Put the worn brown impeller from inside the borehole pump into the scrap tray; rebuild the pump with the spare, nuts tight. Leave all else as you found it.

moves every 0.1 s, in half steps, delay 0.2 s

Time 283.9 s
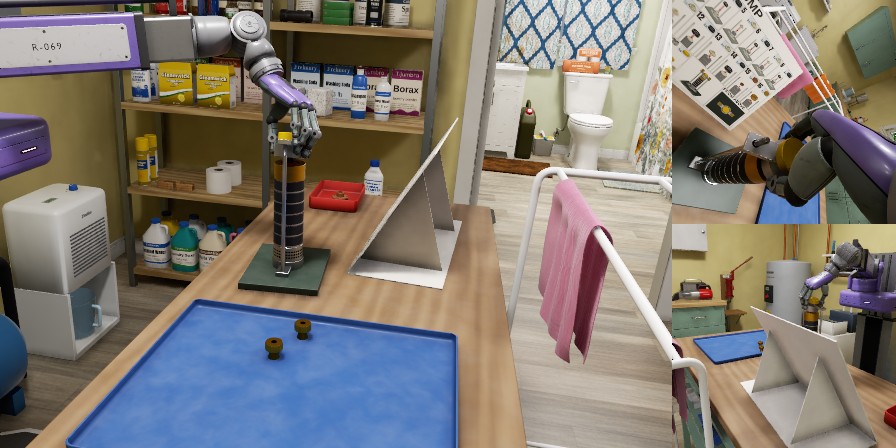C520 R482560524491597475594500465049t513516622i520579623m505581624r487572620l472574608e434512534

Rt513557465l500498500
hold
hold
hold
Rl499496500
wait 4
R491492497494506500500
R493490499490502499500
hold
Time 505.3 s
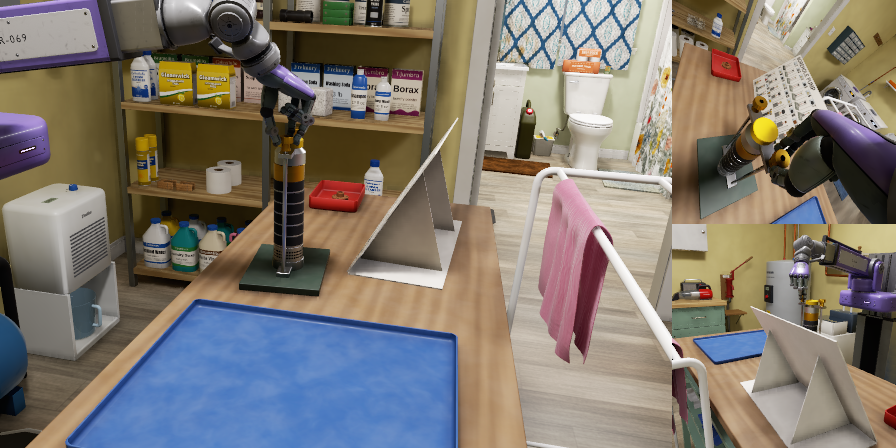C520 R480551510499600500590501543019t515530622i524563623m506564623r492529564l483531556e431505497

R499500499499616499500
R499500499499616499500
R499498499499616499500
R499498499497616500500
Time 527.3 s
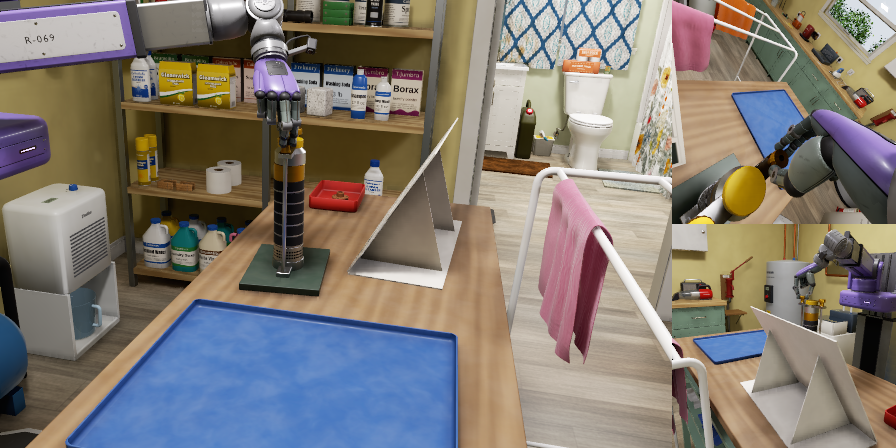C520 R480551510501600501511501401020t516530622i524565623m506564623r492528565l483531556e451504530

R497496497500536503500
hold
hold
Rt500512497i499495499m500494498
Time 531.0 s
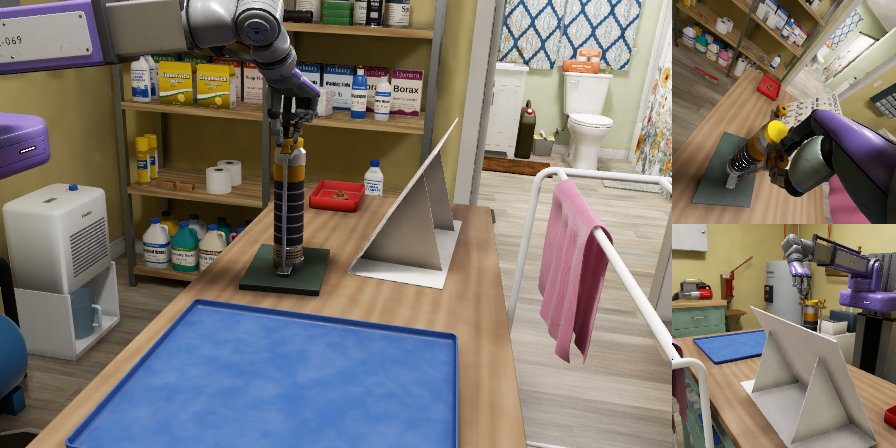C520 R480551510500600500545500589019t515530622i524564623m506565623r492531575l483531567e446504485

R497498497500600500500t502516495m500492497r500499496l501499496
R497498497500610500500r500499496l501500496
R499498499499614499500i498492498r500499496l501500496
R499498499499616499500
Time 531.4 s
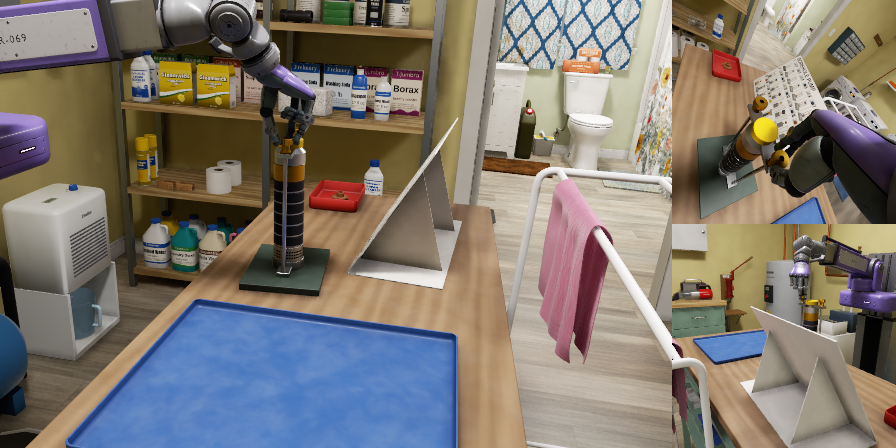C520 R480551510499600501590501544019t515531622i525564623m506565623r492530571l484530562e433505494

R499498499499616499500i498491498m500491497r500499496l500500497
R497498497497614500500
R497498497497614500500t503515495r500500496
R497498497497614500500
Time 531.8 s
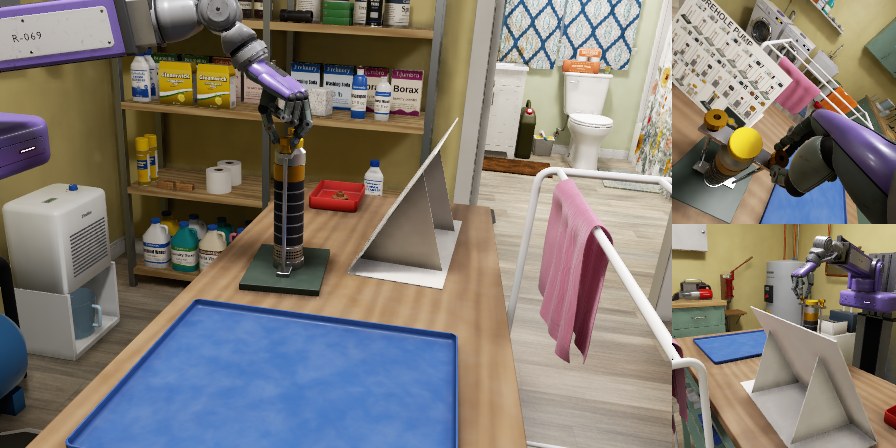C520 R480551510499600502594501466019t515531622i525564623m506565623r492528567l483531558e429505511

R497498497497616500500
R499498499497614503500r500500497
R499498499497616503500
R497498497499608501500
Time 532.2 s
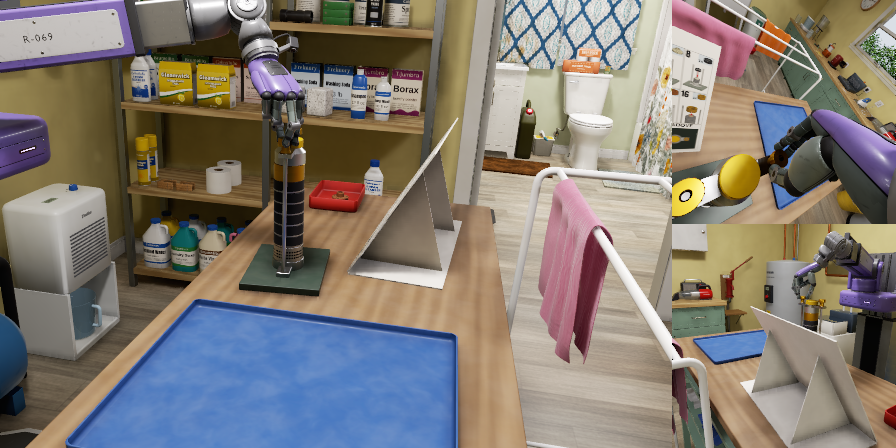C520 R480551510500600501540501409019t516530622i525564623m506564623r492529565l483531557e441504526

R497498497499598501500
R497498497500572503500
R497496497500536503500
R497496497
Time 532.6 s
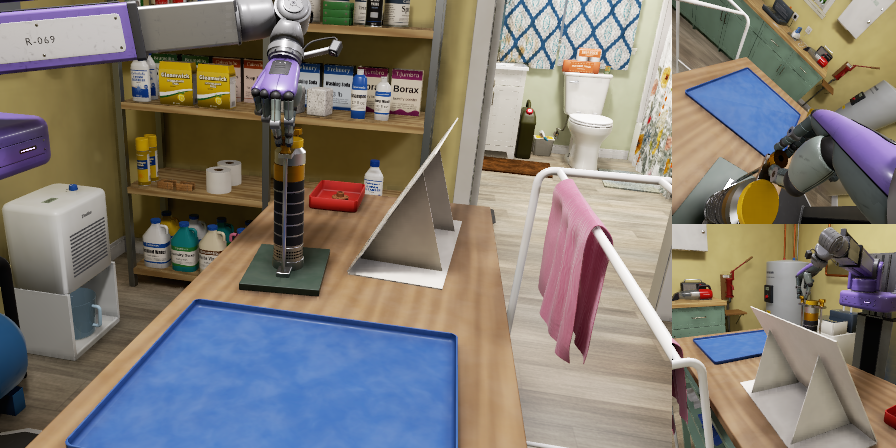C520 R480551510501600500480500402019t516530622i525564623m506564623r492528564l483531557e455504531

hold
Rt501516495m500493498
Rt500512496i498493498m500495498
Rt500504499i499498500m500498500r500500499
R497498497500490500500t501500500i500501500m500500499r500500501l501500500
R497498497500462500500t501500500m500501500r499500500l500500499
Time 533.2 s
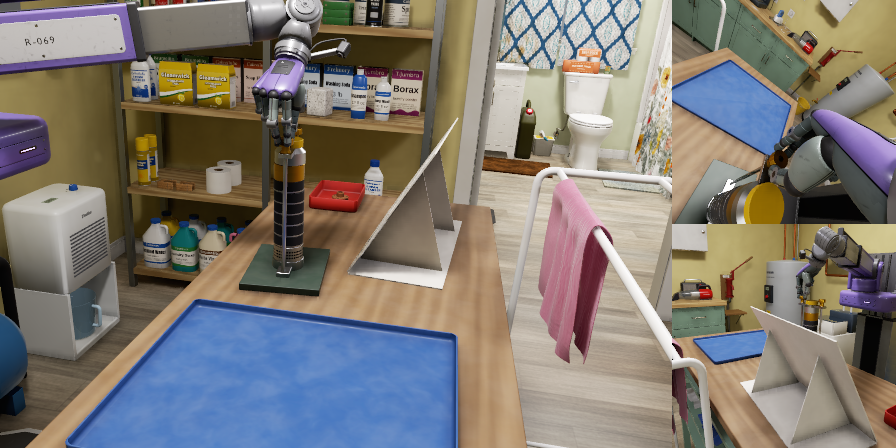C520 R480551510500600500470500404019t516529622i524563623m506564623r492528564l483531557e460504531

R499498499500432500500t500500499i500501500r500500499l499500500
R497498500500408500500t499500500i500501500m500501500r500500499l500500501
R496498499501394499500t499498500i500503500m500503500l500500501
R497498497501386499500t499494500i500507500m500507500r500500503l500500502
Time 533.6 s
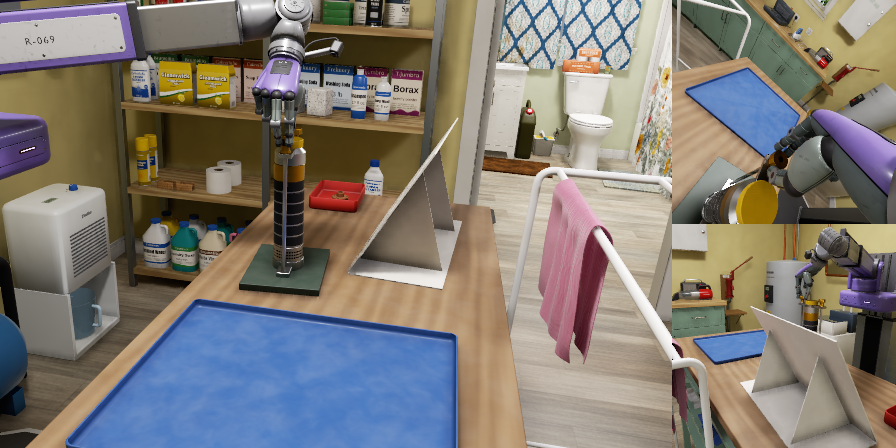C520 R480551510499600500502500400023t517527622i524565623m506565623r492528564l483530556e450504530

R497496497501386499500t499496500i500505500m500507500r500499505l500501508
R499496499500386497500m500504500r499502509l500500506
R499498499501386496500r499501506l500501509
R499498499503386497500i499500500m500499500r499501504l500501505
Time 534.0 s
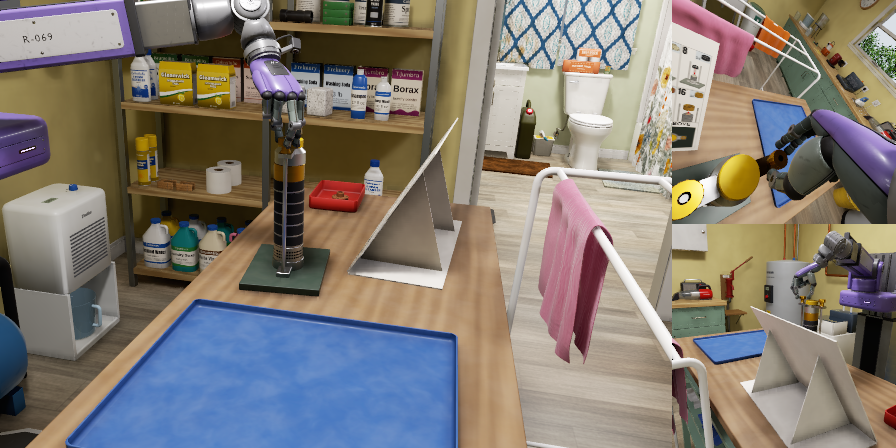C520 R480551510498600500572501431033t516523622i524571623m506572623r492528568l483531561e432505519

R497498497503386497500r500501503l500501505
R498496496503386497500r500501503
R498496496503388497500
R500496497503386497500r500501502l500501502
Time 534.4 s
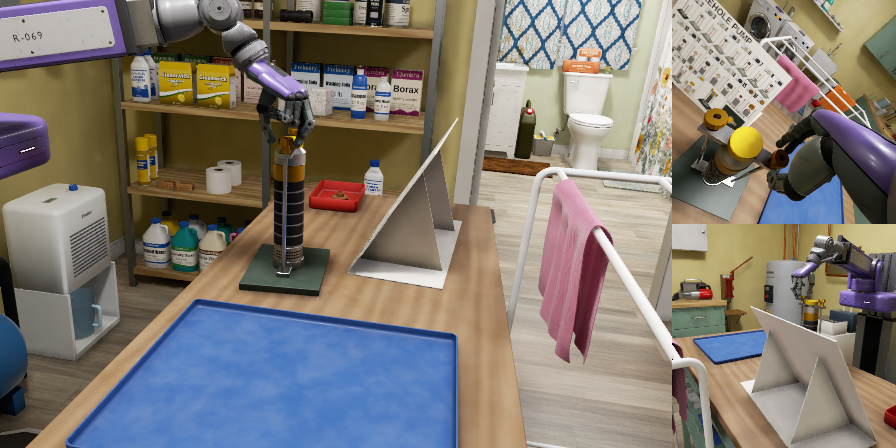C520 R480552510498600499600502503033t516523622i524571623m506572623r492530575l482531567e429505502

R500496497503388500500l500501502
R500496497503396500500l500501502
R500498497503412500500
R500498497503444500500
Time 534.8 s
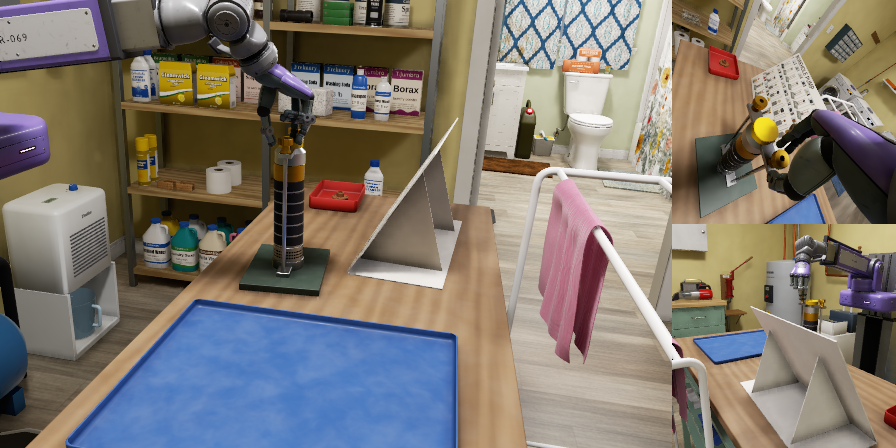C520 R480551510499600499569501573033t516523622i523571623m506571623r492531578l482532569e441504488

Rl500500501
hold
hold
Rt499505500i500493500m500496500
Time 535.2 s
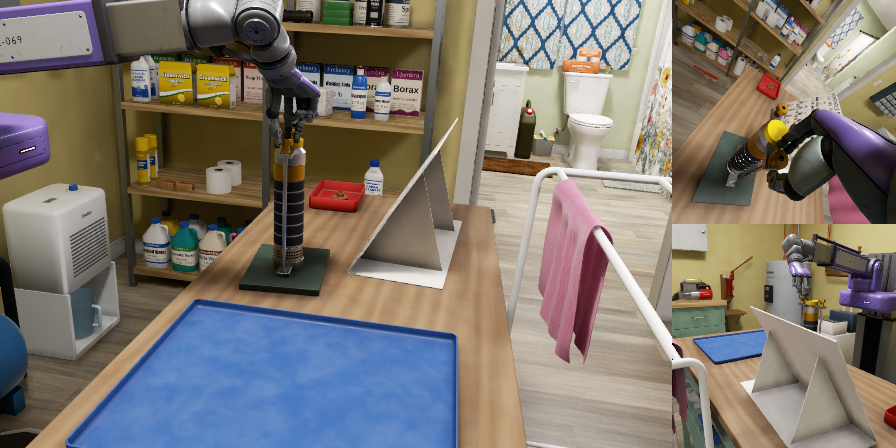C520 R480551509500600500542500591033t516523622i523571623m506571623r492531578l482532570e447504485

Rt499506500i500492500m500494500
Rt500506500i500491499
Rt500506500i500497500m500494500
Rt500506500m500495500
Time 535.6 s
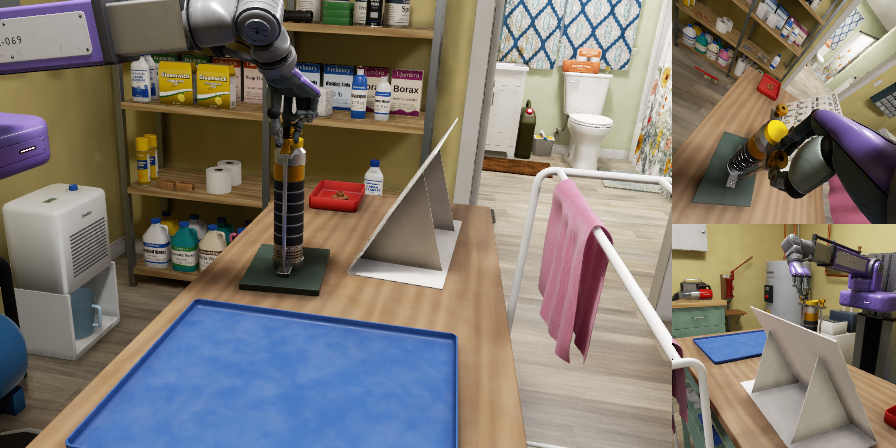C520 R480551509500600500542500591024t515527622i524566623m506567623r492531578l482532570e447504485

Rt501506498i499496499m500497499r500500499
Rt501510496i499492499m500496498r500499496l501499497
Rt501511495m500495497l502499496
R499498499500518500500t501512496i499491498m500493497r500499496
R499498499500550500500r500499496l502500496
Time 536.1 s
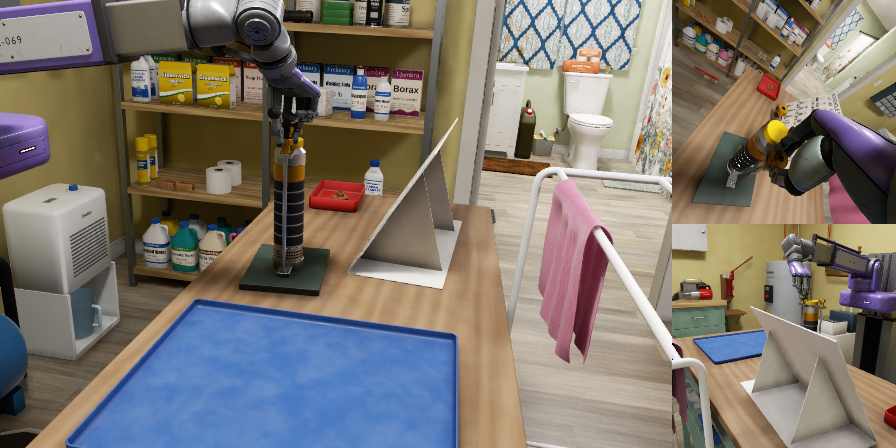C520 R480551509500600500542500591020t515530622i524564623m506565623r492531577l482532570e447504485

R499498499500580500500m500494498r500499496l501499496
R497498497500600500500t502513496r500499496l501499496
R497498497499610499500t502514496m500493498r500499496l501499496
R496498499499614499500t503516495i498490498m499492497r500499496l501500496
